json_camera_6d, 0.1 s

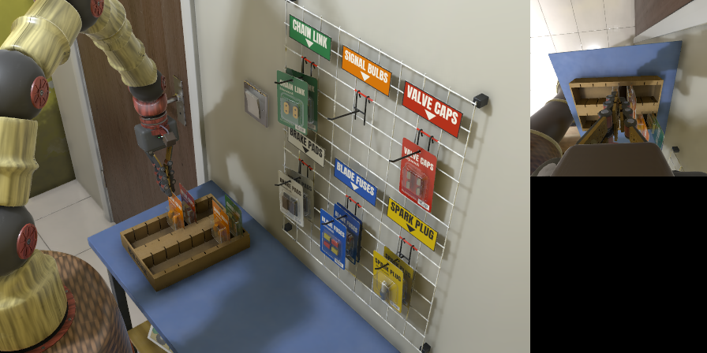R -242 25 1722, 10 85 51, 83 -36 43, 0. Base. Camera 1249, -1 -77 -64
{"arm": {"position": [-0.242, 0.025, 1.722], "rotation": [-0.554, -0.377, 0.742, 0.826, -0.360, 0.434], "gripper": 0.000}, "base": [0.000, 0.000, 0.000]}

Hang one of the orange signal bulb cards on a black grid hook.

{"arm": {"position": [-0.242, 0.008, 1.708], "rotation": [-0.554, -0.377, 0.742, 0.826, -0.359, 0.434], "gripper": 0.000}, "base": [0.000, 0.000, 0.000]}
